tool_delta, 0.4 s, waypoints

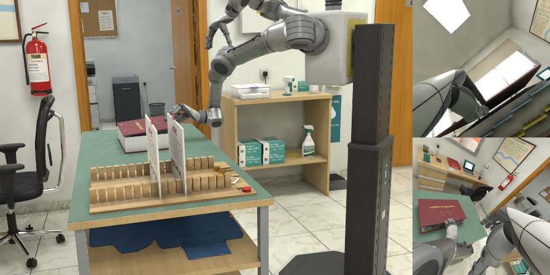R 55 50 2037, 0 100 0, -81 0 58, 104, tips 9 -10 133, 25 112 135, 7 113 135, -11 113 131. L -194 381 2033, -86 44 -26, 42 90 12, 0, tips 16 -37 135, 18 -57 135, 7 -49 68, -11 -47 60. Base. Camera 1333, -1 23 97, 100 3 0

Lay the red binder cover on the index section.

R500500500 L500504499486500500505t500502499i499492500m500500505r500502505 B500500500
